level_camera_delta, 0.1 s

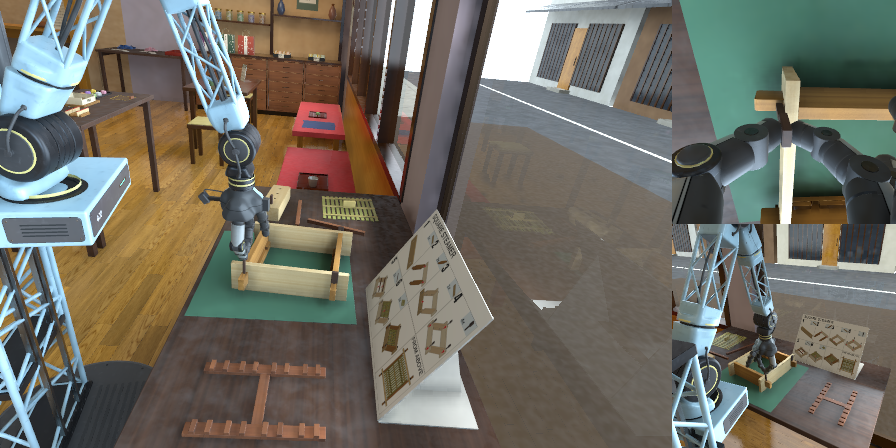R -187 532 878, 1 100 6, 9 -6 99, 2, tips 0 -12 175, 30 97 176, 0 13 177, -30 99 175. Camera 663, 4 45 89, 100 -9 0

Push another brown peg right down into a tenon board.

R500514500500500500498t500521489i500500500m500467482r500500500
